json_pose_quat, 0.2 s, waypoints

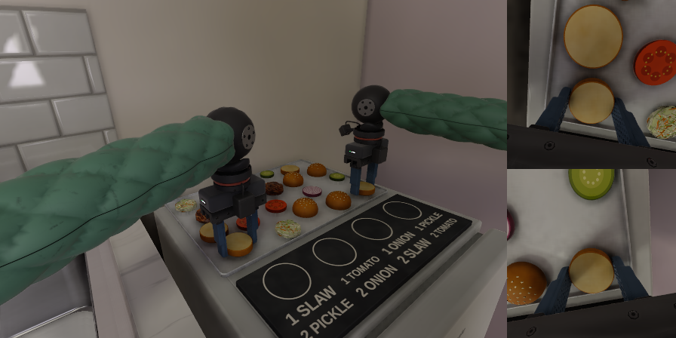R 766 -314 22, 0 0 -100, 18 -98 0, 55. L 705 59 22, 0 0 -100, 18 -98 0, 55. Base. Camera 304 190 337, 85 -37 -37, -41 -91 -5
{"right": {"position": [0.766, -0.314, 0.022], "rotation": [0.002, -0.996, -0.089, 0.000], "gripper": 0.055}, "left": {"position": [0.705, 0.059, 0.022], "rotation": [0.000, 0.996, 0.089, -0.002], "gripper": 0.055}, "base": [0.000, 0.000, 0.000]}

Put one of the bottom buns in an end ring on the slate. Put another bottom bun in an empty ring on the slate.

{"right": {"position": [0.752, -0.313, 0.039], "rotation": [0.001, -0.996, -0.089, -0.001], "gripper": 0.054}, "left": {"position": [0.691, 0.038, 0.046], "rotation": [0.001, 0.996, 0.089, -0.001]}}
